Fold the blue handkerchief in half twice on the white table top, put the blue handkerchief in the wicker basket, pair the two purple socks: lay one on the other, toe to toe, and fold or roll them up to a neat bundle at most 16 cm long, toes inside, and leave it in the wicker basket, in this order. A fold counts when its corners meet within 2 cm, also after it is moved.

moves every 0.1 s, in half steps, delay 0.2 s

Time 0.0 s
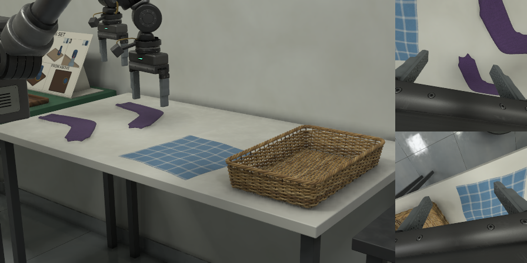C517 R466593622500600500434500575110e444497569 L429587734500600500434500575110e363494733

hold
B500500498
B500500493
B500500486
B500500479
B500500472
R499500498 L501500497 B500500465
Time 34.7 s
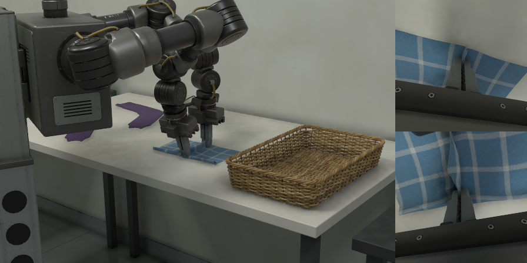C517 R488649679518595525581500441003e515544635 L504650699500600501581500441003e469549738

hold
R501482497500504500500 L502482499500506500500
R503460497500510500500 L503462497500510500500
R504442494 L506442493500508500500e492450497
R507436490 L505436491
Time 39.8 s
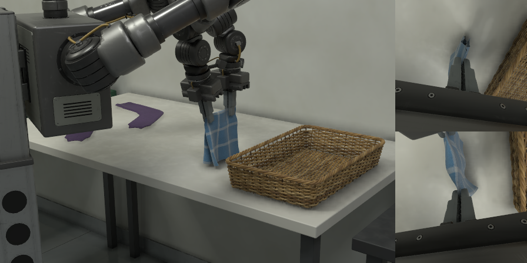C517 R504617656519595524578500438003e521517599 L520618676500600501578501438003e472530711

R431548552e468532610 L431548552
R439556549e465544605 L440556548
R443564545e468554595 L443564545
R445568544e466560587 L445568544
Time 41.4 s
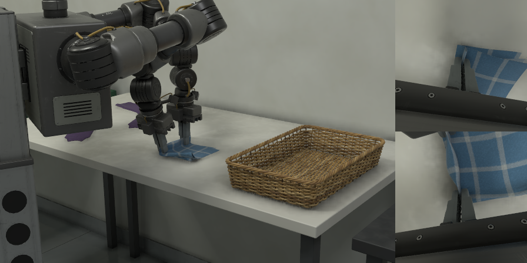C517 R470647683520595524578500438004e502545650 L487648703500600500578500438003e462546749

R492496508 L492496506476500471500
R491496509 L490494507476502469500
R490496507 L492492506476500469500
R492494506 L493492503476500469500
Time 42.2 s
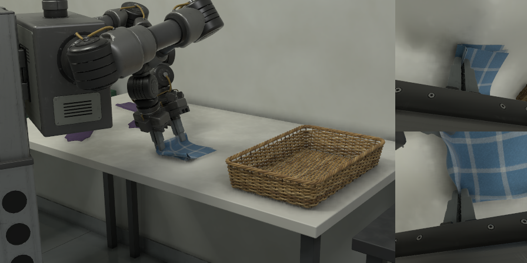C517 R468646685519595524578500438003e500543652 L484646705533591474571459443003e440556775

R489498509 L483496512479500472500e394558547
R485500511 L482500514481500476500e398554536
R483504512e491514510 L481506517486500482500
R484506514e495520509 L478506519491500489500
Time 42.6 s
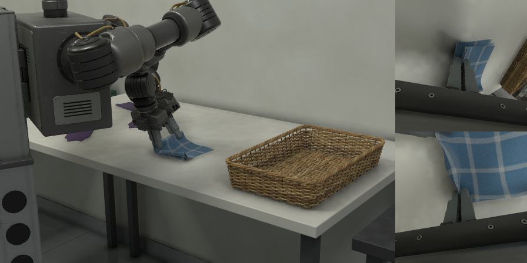C517 R466645687519595524578500438003e498543653 L482645707550577460560436452003e419568787

R484510514e492530512 L477508517498500496500
R482510514e492528512 L480508513501500502500
R486506508 L488506507
hold
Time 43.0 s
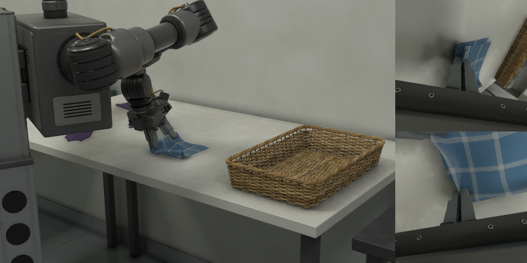C517 R463646690519595524578500438003e496547656 L477646710556570456554428456003e405574791

hold
hold
hold
hold
R499498503500500500522
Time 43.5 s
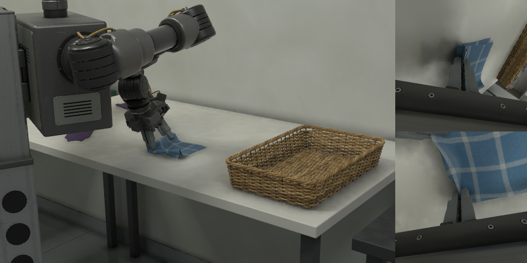C517 R461647691519595524578500438004e495549657 L476647711555570456555429456003e404574791

R493496505
R489492509e495504504
R485486511e499506503
R488468507e498490501
R499454503500500500494e499456494
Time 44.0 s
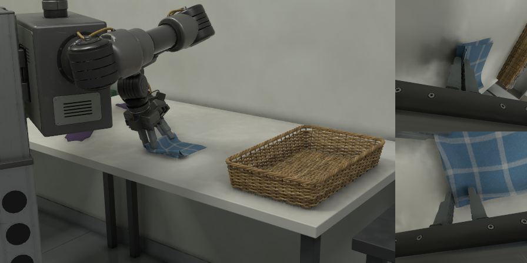C517 R460646692520595524578500438026e495549657 L476647711555570456555429456003e404574791

R527452492497498503500e524448470 L500500500
R554462483492496506486
R581476475489494509500
R593492474487492510496
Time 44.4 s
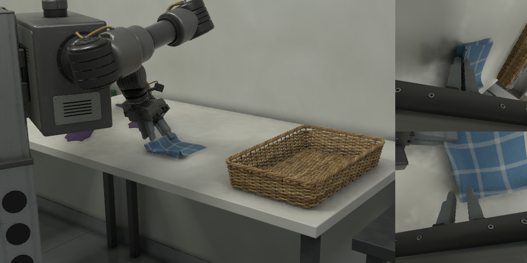C517 R460639693519595524579500438020e496543655 L476647712555570456555429456003e404574791

R601500475487492510500
R596504484487494510500
R591508508485496511500
R583516535485496511495
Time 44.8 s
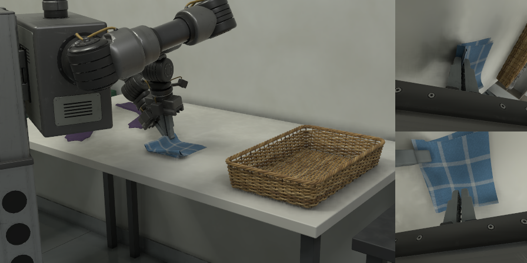C517 R478636688511598516582500442004e510541641 L476647711555571456555429456003e404574791

R574522559484498509500
R561524569486500508500
R541528567490500507500
R522534556493500505500
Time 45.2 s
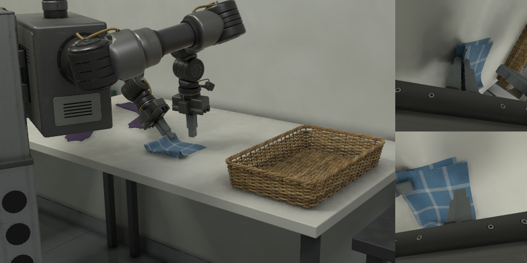C517 R495639693504600506583500444000e514545637 L476647711555571456555429456003e404574791

R504538538
R490536522
R489530509
R495522502
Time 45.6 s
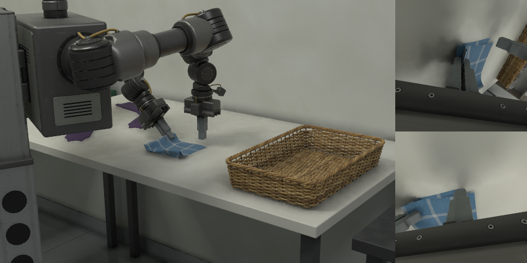C517 R501645704499600500583501444000e506551648 L476647712555571456555429456003e404574791

R500512500
hold
hold
R500504500 L499500503
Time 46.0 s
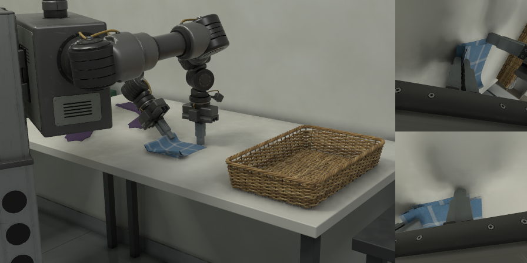C517 R500650706500600500583501444000e504555650 L476647711555570456555429456003e404574791

L497498503
R500506500 L492496506503500503500
L487496510505500507500
L485500511509500511500
L483504512511500515500
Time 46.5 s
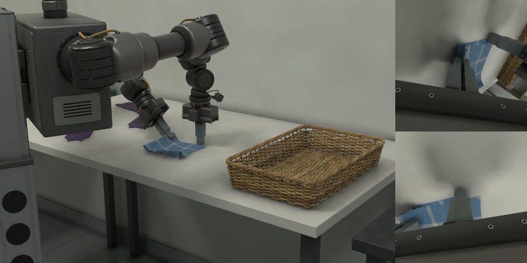C517 R500650706500600500583501444000e504555650 L475647712555571456556430456003e403573791

L487506510512502517500
L490508511511500515500
L494506507509500509500
L495502504504500505500
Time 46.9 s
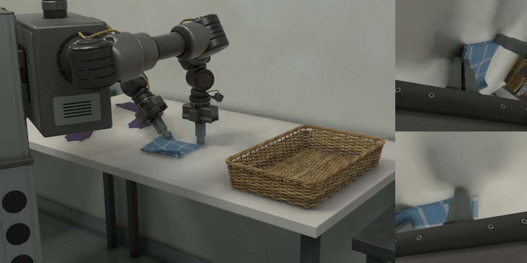C517 R500650706500600500583501444000e504555650 L472647714548578461561438451004e406569791

hold
hold
hold
R502502499 L500496500504500498519
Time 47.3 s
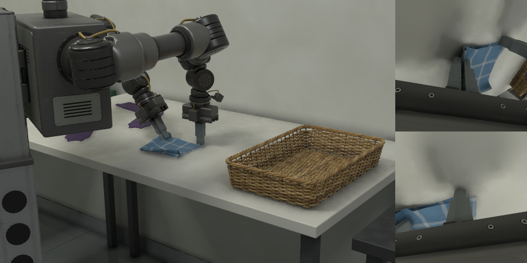C517 R499650706499600501583501444000e504555650 L471648715545582464564442449004e409567790

R504496498 L500490500507500495500
R505488502 L495486504
R504480505 L490482507504500498500
R502472504 L483474512504500505500
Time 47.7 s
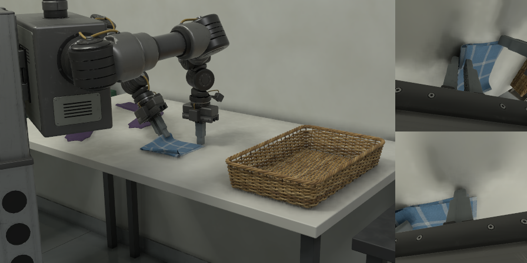C517 R500649706499600500583501444000e504555650 L471647715547582466563443447019e410566790

R498464501 L477464517506500508500
R497454497 L472452526508500514500
R490448498500502500513e496456495 L467444534513500519500e497416499
R478450494500506500500 L477442556518498525500e506402489
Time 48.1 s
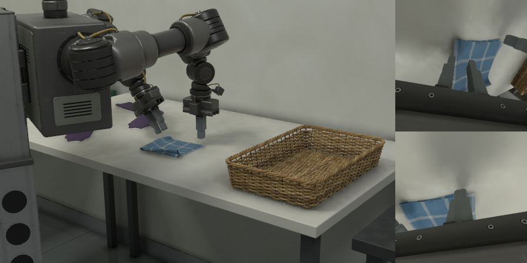C517 R500643707500600500583501444000e504551649 L467641718544584469565446446023e408561791

R459458492500508500526 L488448577523498532500
R449466488500512500500 L501452591524498535500
R444470487498514501517 L504456594525500537500
R446472487498514501500 L506460593524500535500
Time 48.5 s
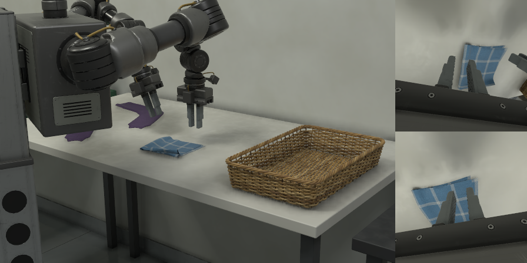C517 R494634705500600501580500441026e504544648 L463630731528594480573466441023e407544789

R449474490500512500505e490476502 L506462587523500533500
R461480491500510500500 L506470567518500527500
R473488492 L503478542513500519500
R488494497 L503490521
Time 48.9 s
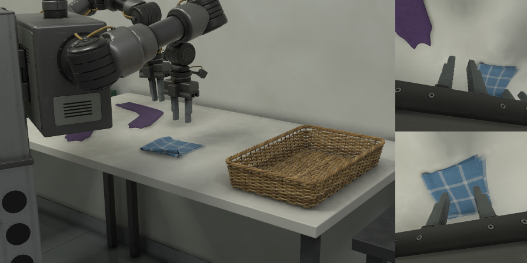C517 R484628703500600501575500433042e503540648 L464622749506600496578493438023e412532785

R496498500 L501496508503500503500
hold
hold
hold
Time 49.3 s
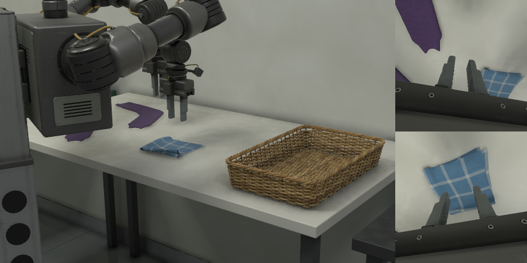C517 R481627703500600500574500432042e502538648 L464620753500600500578500438023e415529782

B500500505
B500500519
R498500501 L498500501 B500500537
B500500547
B500500544
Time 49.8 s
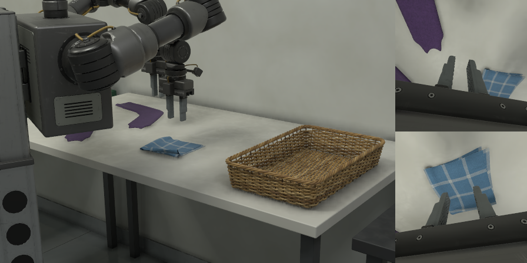C517 R480627704500600500575501434042e502538650 L463620754500600500579500439023e413529783

L498500501 B500500529
hold
R507500495 L507498495
hold
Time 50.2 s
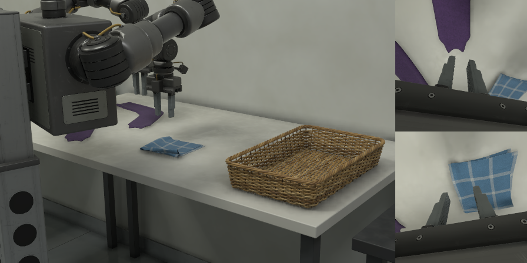C517 R470627714500600500582500443042e499538663 L447620762500600500586500449023e395529784

hold
hold
hold
hold
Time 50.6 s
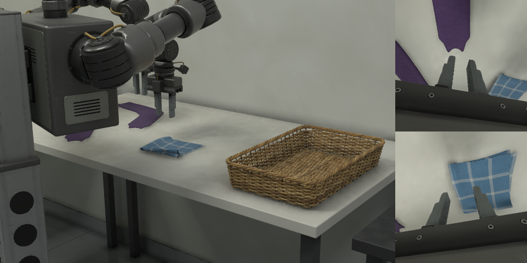C517 R471627713500600500582500443042e499538663 L448620761500600500586500449023e395529784

hold
R490518493499500498500
R478540486498500496500
R466566478496500495500
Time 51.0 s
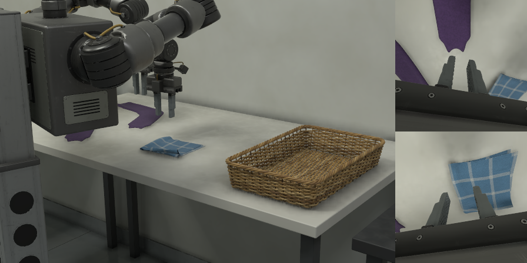C517 R471627714500600500582500443042e499538663 L448620761500600500586500449023e395529784

R465580474496500495500
R474580481
R487566490
R497546497
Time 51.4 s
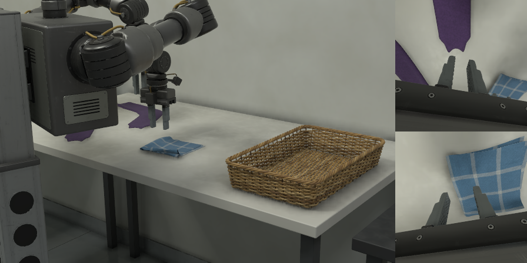C517 R466639710503600498582497443042e497546666 L447620761500600500586500449023e395529784

R497530499
R499516498
R500504500
hold
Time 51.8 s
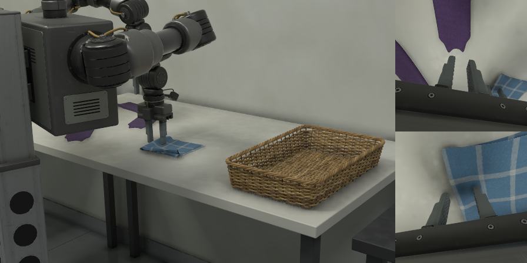C517 R464650709503600498582496443042e496553668 L448620761500600500586500449023e395529784

hold
R502504499500502500491
R504504498500502500483
R505504498499500498500
R504506498499500498488
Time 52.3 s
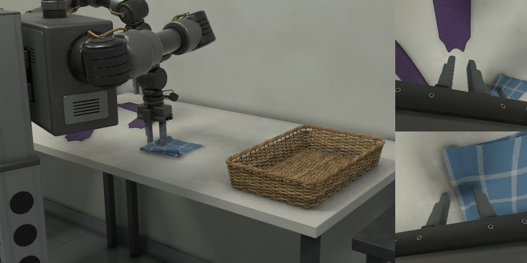C517 R464650709503600498582496443042e496554668 L447620761500600500586500449023e395529784

R504506498498500496500
R503506497497500497491
R505506496496500495491
R507504495496500495495
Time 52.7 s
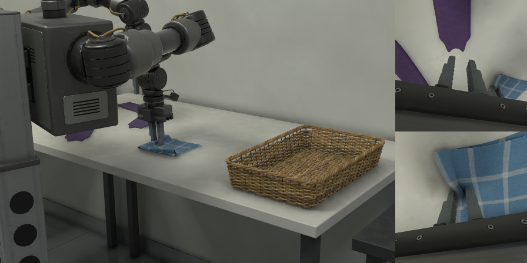C517 R465650708505600497582494443017e495553668 L447620761500600500586500449023e395529784

R507504495497500497495
R505500496499500498495
R503496497501500502495
R504488498505500507500
